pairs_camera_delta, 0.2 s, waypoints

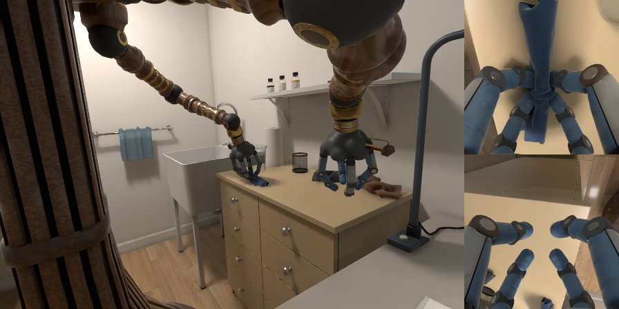R 339 91 697, 20 89 41, -96 9 27, 40, tips 0 -30 179, 30 0 179, 0 30 178, -30 0 178. L 91 100 1173, 33 89 31, 22 -40 89, 26, tips 0 23 178, 22 -1 177, 1 -22 178, -25 1 177. Base. Camera 494, -7 -98 -18

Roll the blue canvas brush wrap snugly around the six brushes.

R: grip=-1 thumb thumb_x=+0 thumb_y=+0 thumb_z=+0 index index_x=+0 index_y=+0 index_z=+0 middle middle_x=+0 middle_y=+0 middle_z=+0 ring ring_x=+0 ring_y=+0 ring_z=+0 | L: position x=+3 y=+0 z=+2 rotation rx=+1.2 ry=+0.3 rz=-2.2 grip=-3 thumb thumb_x=+0 thumb_y=-1 thumb_z=-1 index index_x=-1 index_y=+1 index_z=-1 middle middle_x=-1 middle_y=+2 middle_z=-1 ring ring_x=+2 ring_y=-1 ring_z=-1
